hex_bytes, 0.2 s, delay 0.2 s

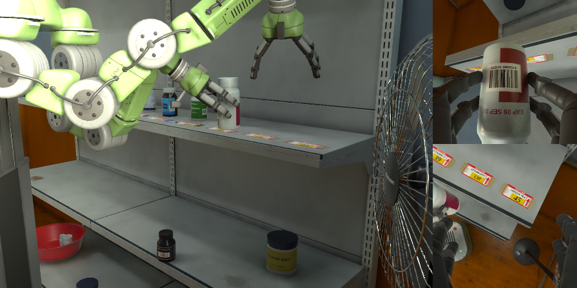R 165 34 965, 15 89 44, 96 -3 -27, 126, tips 18 -74 147, 18 74 147, -18 74 147, -18 -74 147. L 28 140 1088, 76 61 23, -29 0 96, 51, tips 18 33 147, 18 -34 147, -18 -35 146, -18 34 147. Camera 688, 0 22 98, 100 0 0

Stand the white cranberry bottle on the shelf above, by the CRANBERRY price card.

8008008008008008000008008008008008008008008008008008008007068F4998800800800B56800800800800800800800800800800800800
